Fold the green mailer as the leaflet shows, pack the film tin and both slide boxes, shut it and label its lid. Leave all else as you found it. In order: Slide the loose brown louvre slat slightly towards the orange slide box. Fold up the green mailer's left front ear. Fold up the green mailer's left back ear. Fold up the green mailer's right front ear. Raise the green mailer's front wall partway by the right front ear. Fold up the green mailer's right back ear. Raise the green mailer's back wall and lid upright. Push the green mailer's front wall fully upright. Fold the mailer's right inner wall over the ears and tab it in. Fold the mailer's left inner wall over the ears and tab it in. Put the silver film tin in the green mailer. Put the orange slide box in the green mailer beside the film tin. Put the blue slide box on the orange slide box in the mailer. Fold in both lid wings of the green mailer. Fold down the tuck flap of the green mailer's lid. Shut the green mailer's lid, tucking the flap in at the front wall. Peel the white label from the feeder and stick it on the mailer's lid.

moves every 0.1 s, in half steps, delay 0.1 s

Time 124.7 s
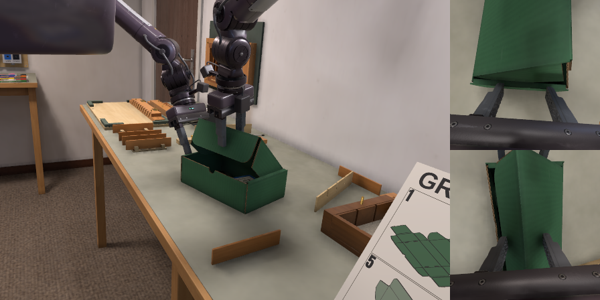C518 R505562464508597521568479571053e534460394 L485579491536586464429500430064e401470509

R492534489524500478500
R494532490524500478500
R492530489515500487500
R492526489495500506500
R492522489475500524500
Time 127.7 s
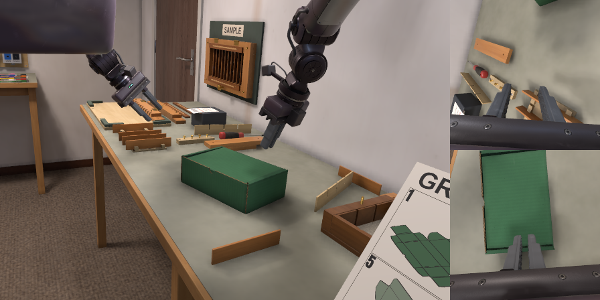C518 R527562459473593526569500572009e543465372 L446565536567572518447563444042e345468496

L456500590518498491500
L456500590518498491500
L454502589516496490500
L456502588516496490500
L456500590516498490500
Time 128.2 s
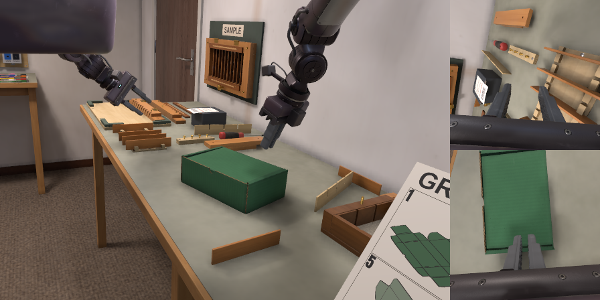C518 R526562459473593526569500572009e543465372 L433566562573562530455576453042e347470497

L456500590516498490500
L456500583515496492500e548536520
L474500550511498496500e537528515
Le515512505
L499496497501498498500
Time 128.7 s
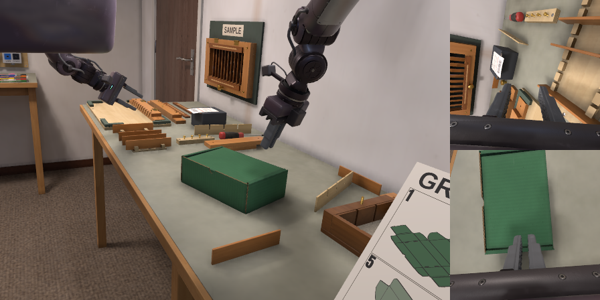C518 R526562459473593526569500572009e543465372 L423567584577552538462585463042e356477501

hold
hold
hold
hold
hold
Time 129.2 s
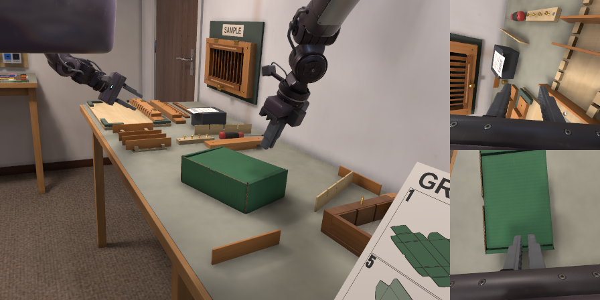C518 R527562459473593526569500572009e543465372 L423566584577551539463585463042e356477501

L503496495
hold
hold
hold
B500503498
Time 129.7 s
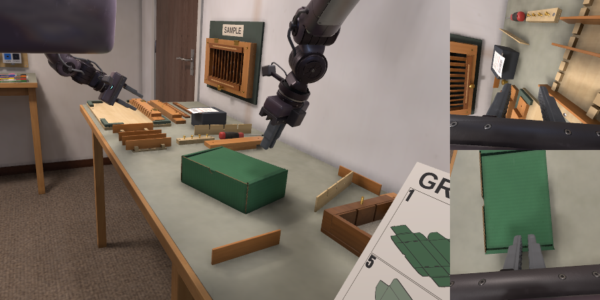C518 R527562459473593526569500572009e543465372 L423566583577551539463585463042e356477501

B502510491
B504521481
L497500501 B507532472
B509541465
B510547460
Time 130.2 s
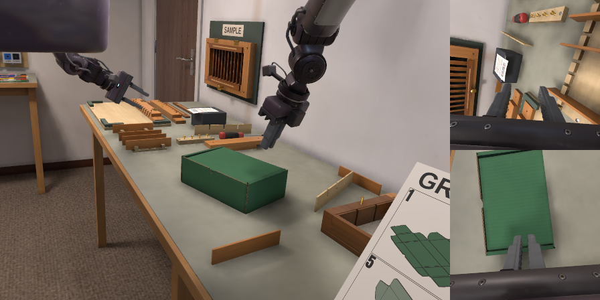C518 R526562459474593528573500568009e538465372 L429566589579551535461585465042e358477511

B510551457
B511552456
B511549457
B510544461
B508538467
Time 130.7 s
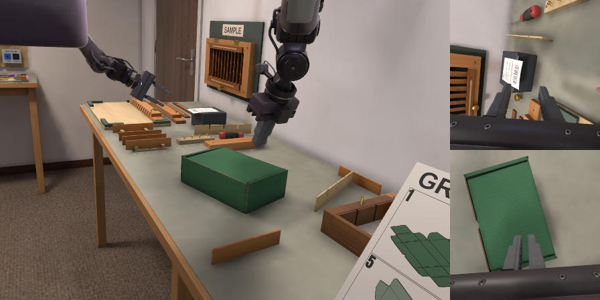C518 R522562466479593531583500556009e520465377 L447567610583551522456585471042e365477543

B506529474
B504519483
hold
hold
hold
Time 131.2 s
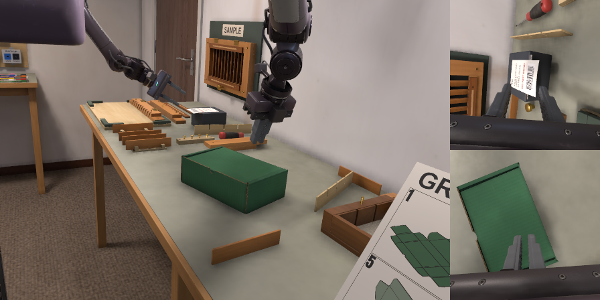C518 R521562469482593533588500548009e512465380 L459567618585551515453585475042e370477559

hold
hold
hold
hold
hold
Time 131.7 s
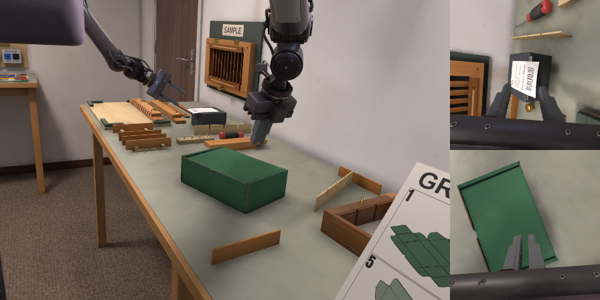C518 R521562468482593533587500549009e512465380 L458566618585551515454585475042e371477558

hold
R499498496 L510512497
L522528503502502500500
L532534505
L531532507
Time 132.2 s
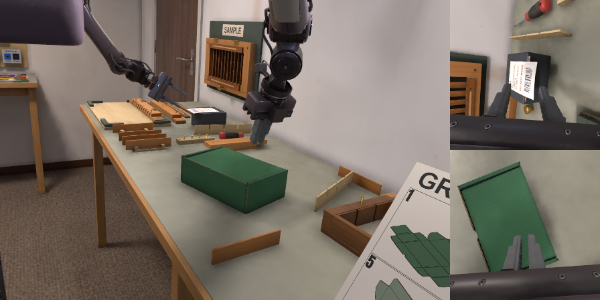C518 R521562468482593533587500549009e512465380 L461570618585551514453585476042e375481558

L534526503500500500500
L532520501
L520508499
hold
hold
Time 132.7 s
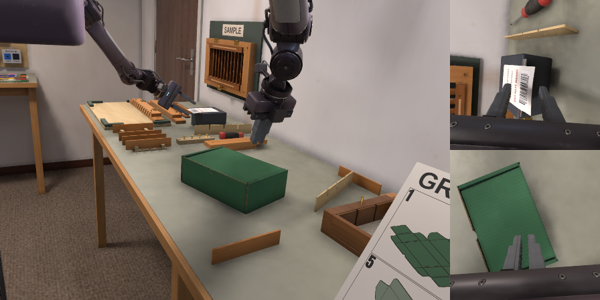C518 R521562468482593533587500549009e512465380 L469577620585551514453585476042e385490556

L496498497500500500460
L499498496500500500460
L501496496502500500460
hold
L499496496500500500471
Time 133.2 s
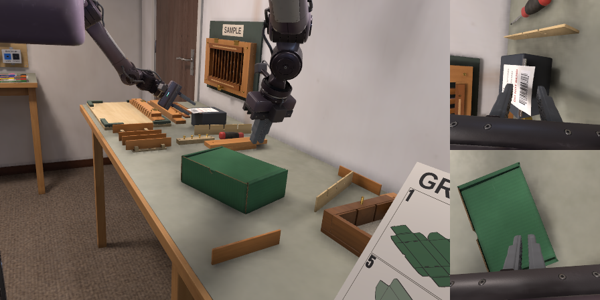C518 R521562468482593533587500549009e512465380 L469577620585551514453585476029e385490556

hold
hold
hold
hold
hold
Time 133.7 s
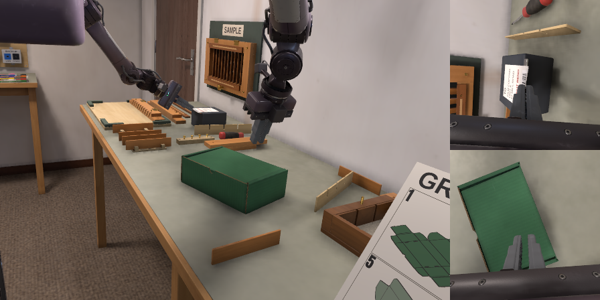C518 R521562468482593533587500549009e512465380 L469576620585551514453585476000e385490556

hold
hold
L502488498497500508500
L506476501494500513500
L516456504494500513500
L525446510494500513500
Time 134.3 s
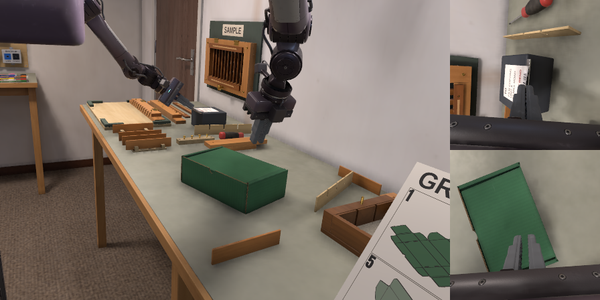C518 R521562468482593533587500549009e512465380 L470574620582556513448581473000e384486557

L531440513494502515500
L532432513494500513500
L538434516
L540436518
L534436515
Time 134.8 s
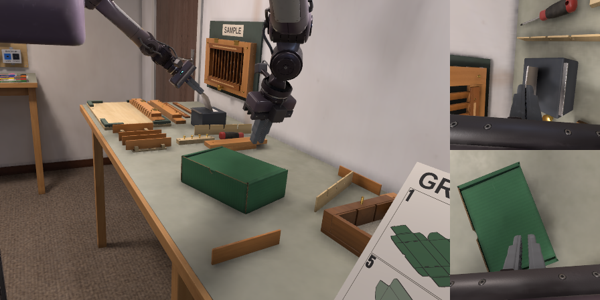C518 R521562468482593533587500549009e512465380 L480558625576565510440574470000e388474560

L525438510
L512448502
L503460496
L499476496
L498488498
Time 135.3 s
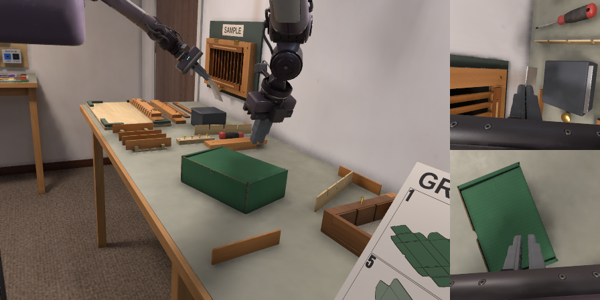C518 R521562468482593533587500549009e512465380 L484545628576565510440575470000e390468560

hold
hold
hold
hold
L497496493
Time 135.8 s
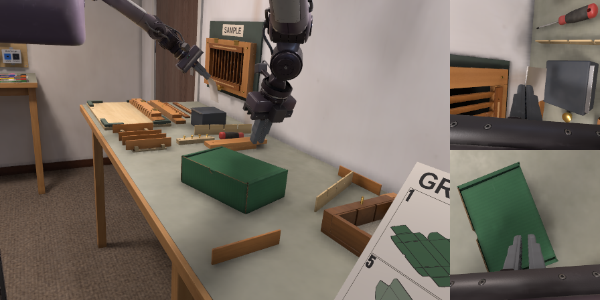C518 R521562468482593533587500549009e512465380 L485545628576565510440574470000e389467560

hold
L497496495
hold
hold
hold
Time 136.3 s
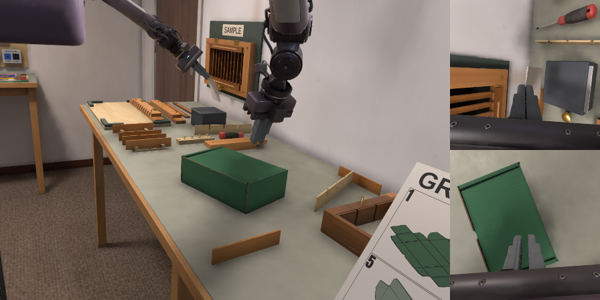C518 R521562468482593533587500549009e512465380 L484545627576565510440574470000e389467561

R512510490500484498500 L505498452500498500500
R525520483502468498500 L510498406500496500500e447484502
R531522480502462498500 L512496389500494500500
R529518480503464496500 L512496389500494500500
R518510488502478498500 L514498389500494500500
